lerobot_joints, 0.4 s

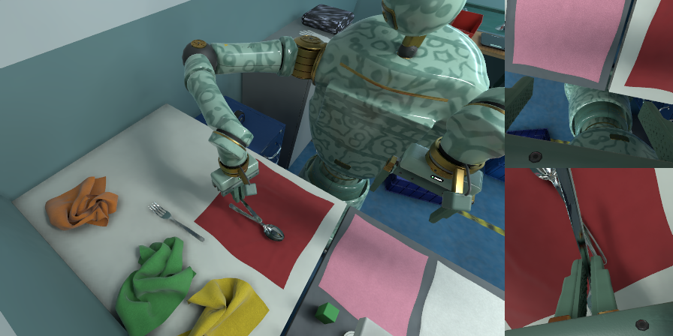R joints 112 46 -98 107 124 -96 15, 522 -190 859, 2 10 -100, 96 -27 -1, 6. L joints 140 41 -98 125 154 -107 115, 393 143 1002, 0 0 -100, -2 -100 0, 110. Torso joints 191. Base. Camera 773 7 1405, -51 -32 -79, -57 82 4
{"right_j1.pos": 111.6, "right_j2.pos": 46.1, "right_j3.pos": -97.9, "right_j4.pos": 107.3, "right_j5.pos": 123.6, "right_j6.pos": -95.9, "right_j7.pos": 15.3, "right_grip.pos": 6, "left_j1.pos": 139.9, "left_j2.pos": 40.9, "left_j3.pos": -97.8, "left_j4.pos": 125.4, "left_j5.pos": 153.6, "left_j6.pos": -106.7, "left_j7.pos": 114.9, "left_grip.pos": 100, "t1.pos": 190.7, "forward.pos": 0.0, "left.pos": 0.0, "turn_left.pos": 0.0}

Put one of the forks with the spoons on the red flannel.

{"right_j1.pos": 108.5, "right_j2.pos": 37.3, "right_j3.pos": -98.0, "right_j4.pos": 105.4, "right_j5.pos": 119.8, "right_j6.pos": -90.7, "right_j7.pos": 12.5, "right_grip.pos": 4, "left_j1.pos": 140.1, "left_j2.pos": 41.0, "left_j3.pos": -97.7, "left_j4.pos": 125.4, "left_j5.pos": 153.9, "left_j6.pos": -106.7, "left_j7.pos": 115.0, "left_grip.pos": 100, "t1.pos": 189.7, "forward.pos": 0.1, "left.pos": -0.1, "turn_left.pos": 0.0}
